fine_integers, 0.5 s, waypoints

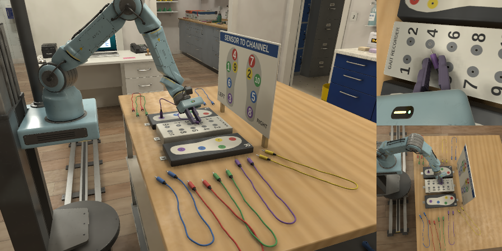R 540 -260 50, 24 -72 -65, -95 -32 0, 17. Base. Camera 205 -1211 480, 28 87 -41, 95 -31 0
53956,-25986,5034,20163,-14446,9273,1670,0,0,0

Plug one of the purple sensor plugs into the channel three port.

53933,-25813,4670,19068,-13670,10477,1670,0,-4,0
